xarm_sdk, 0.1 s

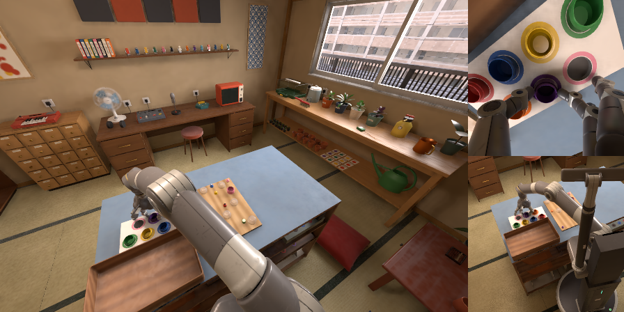R 636 426 50, 1 2 -100, 42 91 3, 45, tips 0 -35 176, 30 95 177, 0 33 178, -30 95 177. Base. Camera 24 135 854, 77 -20 -61, -25 -97 0
arm.set_servo_cartesian([636.3, 426.0, 50.4, 178.5, 0.1, 155.2])
arm.set_gripper_position(249)
arm.move_thumb(0.0, -34.7, 176.3)
arm.move_index(30.3, 94.6, 176.6)
arm.move_middle(0.0, 33.1, 178.5)
arm.move_ring(-30.3, 94.6, 176.7)
base.move(0.0, 0.0, 0.0)

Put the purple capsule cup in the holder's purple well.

arm.set_servo_cartesian([636.3, 426.0, 50.2, 178.5, 0.1, 155.2])
arm.set_gripper_position(291)
arm.move_thumb(0.0, -39.7, 176.3)
arm.move_index(30.3, 94.5, 176.6)
arm.move_middle(0.0, 37.1, 178.5)
arm.move_ring(-30.3, 94.5, 176.7)
